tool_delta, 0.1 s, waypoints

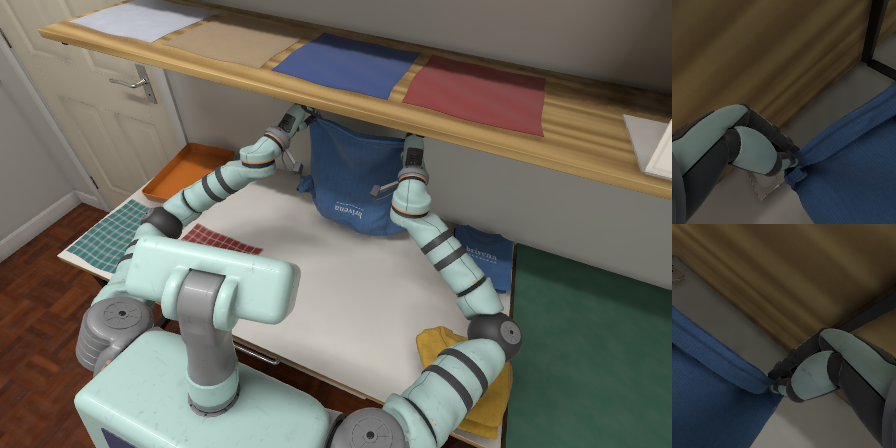R 200 456 698, 17 33 93, 6 -94 33, 0, tips 10 32 104, 18 41 105, 3 43 106. L -33 456 793, 53 33 78, -19 94 -27, 0, tips 12 -33 104, 18 -42 106, 4 -39 105. Base. Camera 1641, 4 74 67, 100 -5 0

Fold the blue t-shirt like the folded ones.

R494507520503500500500t509538476i496474483m501486490 L497493521497500500500t507462475i496528483m501513491 B500500500
